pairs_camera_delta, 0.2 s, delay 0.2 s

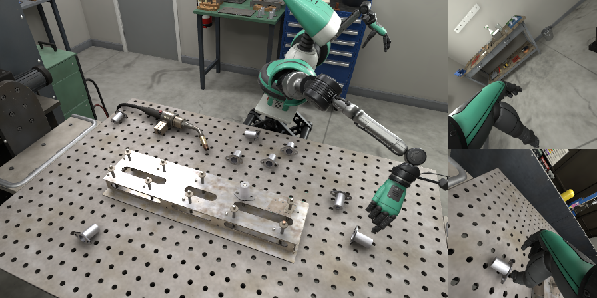R 466 220 958, -17 69 70, -51 55 -66, 32, tips 15 14 124, 15 79 125, 6 43 74, -10 40 66, -22 39 60. L 830 -558 1736, 0 77 64, -92 -25 30, 96, tips 15 12 123, 21 -106 124, 4 -106 125, -13 -107 122, -28 -104 102. Base. Camera 916, 0 -77 -64

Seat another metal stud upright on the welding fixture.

R: position x=-1 y=+39 z=+34 rotation rx=+0.0 ry=+0.1 rz=-0.1 grip=-1 middle middle_x=+0 middle_y=+0 middle_z=+0 ring ring_x=+0 ring_y=+0 ring_z=+0 little little_x=+0 little_y=+0 little_z=+0 | L: position x=+0 y=+0 z=+0
